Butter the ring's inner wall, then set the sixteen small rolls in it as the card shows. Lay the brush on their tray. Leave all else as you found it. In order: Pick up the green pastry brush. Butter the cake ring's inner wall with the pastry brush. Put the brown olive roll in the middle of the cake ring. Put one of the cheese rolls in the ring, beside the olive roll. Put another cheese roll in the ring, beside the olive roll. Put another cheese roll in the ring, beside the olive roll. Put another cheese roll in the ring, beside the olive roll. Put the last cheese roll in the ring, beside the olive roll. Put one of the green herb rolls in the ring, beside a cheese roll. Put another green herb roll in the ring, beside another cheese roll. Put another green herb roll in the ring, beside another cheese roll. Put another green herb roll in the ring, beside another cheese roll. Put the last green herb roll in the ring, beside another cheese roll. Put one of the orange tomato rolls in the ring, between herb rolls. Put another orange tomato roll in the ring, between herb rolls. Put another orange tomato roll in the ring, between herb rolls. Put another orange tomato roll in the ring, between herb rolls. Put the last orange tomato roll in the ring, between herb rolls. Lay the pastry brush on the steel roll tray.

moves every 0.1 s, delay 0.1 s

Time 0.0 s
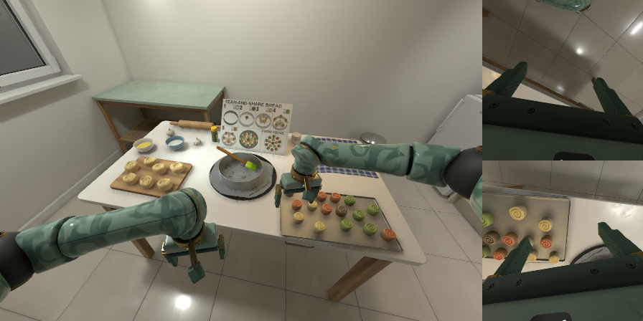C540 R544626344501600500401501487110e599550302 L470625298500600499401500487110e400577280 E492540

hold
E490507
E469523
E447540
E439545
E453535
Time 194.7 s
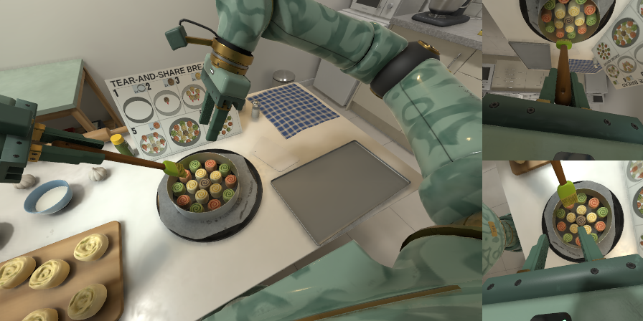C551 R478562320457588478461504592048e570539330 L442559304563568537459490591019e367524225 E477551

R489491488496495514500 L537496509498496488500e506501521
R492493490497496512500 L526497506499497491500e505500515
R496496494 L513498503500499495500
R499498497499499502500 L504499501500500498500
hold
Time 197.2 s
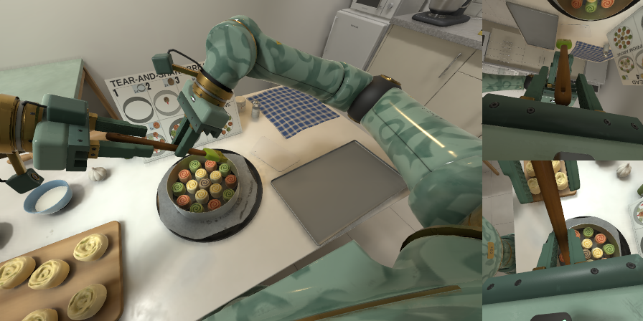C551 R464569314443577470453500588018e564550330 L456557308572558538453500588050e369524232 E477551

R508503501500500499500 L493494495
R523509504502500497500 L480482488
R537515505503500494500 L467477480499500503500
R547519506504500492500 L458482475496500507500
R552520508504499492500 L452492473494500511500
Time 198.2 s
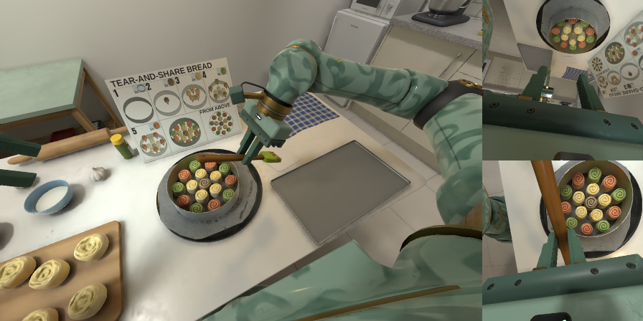C551 R504586320461590480453499588018e598546316 L417552287552581528453500588050e364523204 E477551

R554521509504500490500 L448506471490500516500
R553521509505500491500 L450506472491500515500
R553521509505500491500 L457506476492500514500
R554521509505500491500 L468504482494500511500
R554520509505500491500 L481502489496500507500
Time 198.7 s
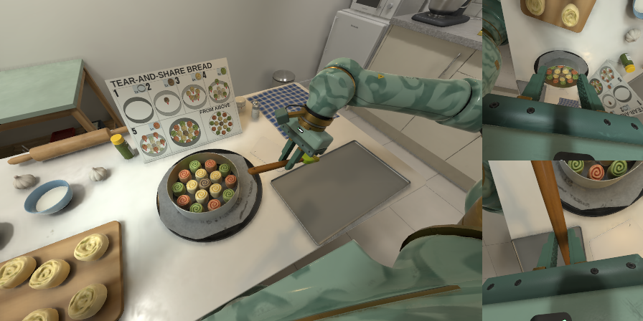C551 R533598324476596488453499588018e614542302 L392555274529594516453500588050e365525196 E477551

R554520509504500491500 L492500495
R553521510504500491500
R553522509505500491500 L500500500
R550526509505500491500
R544532508504500492500
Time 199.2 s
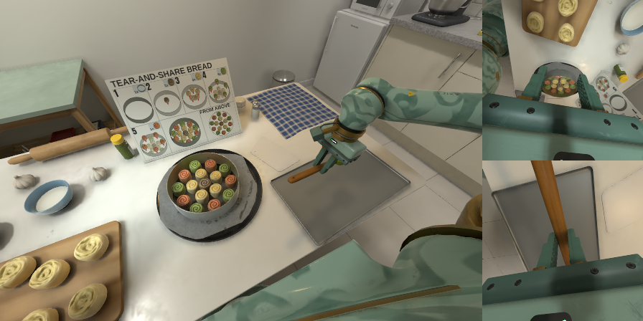C551 R562609329491600496453500588018e623537288 L389556272525596514453500588050e365525196 E477551

R534540506503500494500
R523547504503500496500
R512546502
R504538501
R501524500
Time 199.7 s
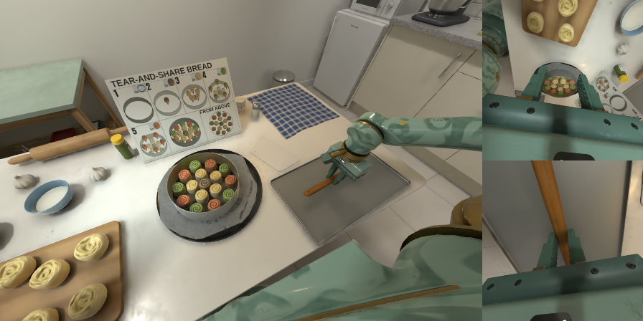C551 R576632331499600499453500588018e622541290 L389556272525596514453500588050e365525196 E477551

R500510499
hold
hold
hold
hold
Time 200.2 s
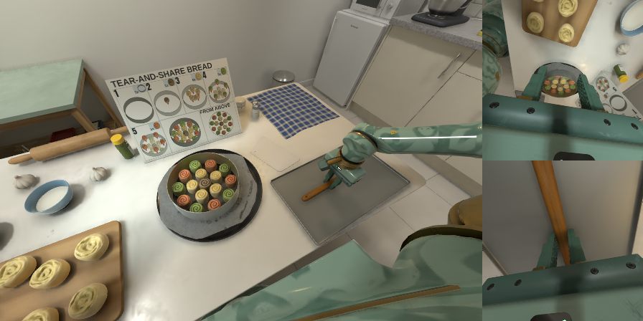C551 R576636331499600500453499588018e622542290 L389556272525596514453500588050e365525196 E477551

R500504500499501499516
R500501499499501499523
R500486499
R500467500500500500508
R500452500
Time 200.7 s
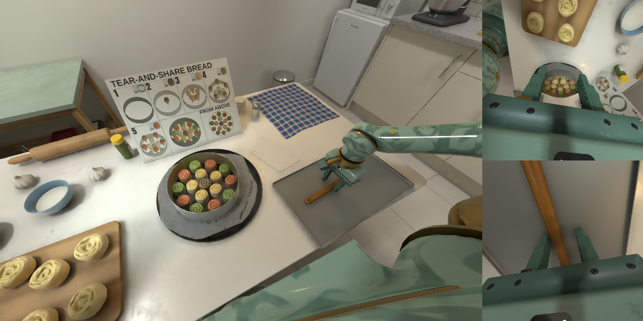C551 R576631331500600500453500588049e623539288 L389556272525596514453500588050e365525196 E477551

R500447499500500500508
R500447500
R500450500499500500503e505493489
R500460500e503499493
R499472499
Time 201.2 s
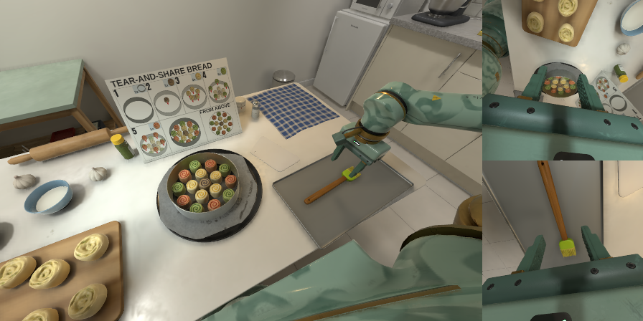C551 R576604331500600500453500589060e626534281 L389556272525596514453500588050e365525196 E477551

R500486499
hold
R500499500
hold
R500499500
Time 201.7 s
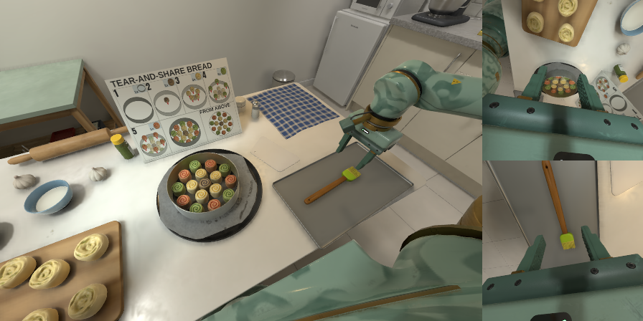C551 R576599331500600499454501589060e626533281 L389556272525596514453500588050e365525196 E477551

hold
hold
hold
hold
hold
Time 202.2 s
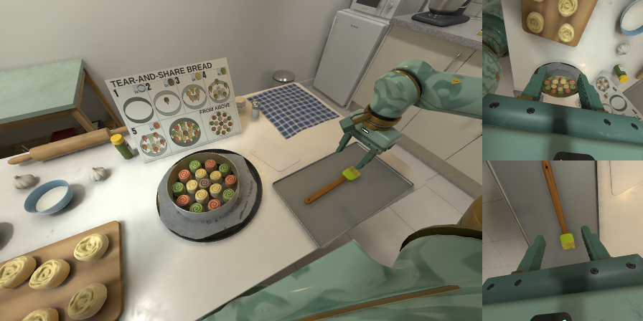C551 R576599331500600499453501589060e626533281 L389556272525596514453500588050e365525196 E477551

hold
hold
hold
hold
hold
